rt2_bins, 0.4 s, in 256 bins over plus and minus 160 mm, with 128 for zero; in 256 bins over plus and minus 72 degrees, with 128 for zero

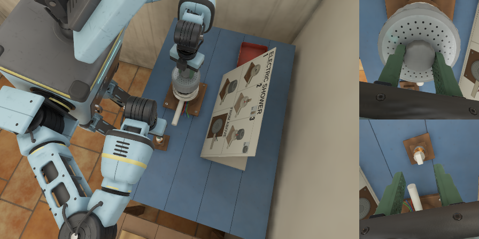R 330 -141 186, 1 0 -100, -100 -1 -1, 40. L 371 126 200, -1 0 -100, 98 -22 -1, 38. Base. Camera 499 -315 920, -12 32 -94, 95 31 -1

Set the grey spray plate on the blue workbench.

0 128 128 128 128 128 128 162 125 185 144 127 128 90 190 128 128 128
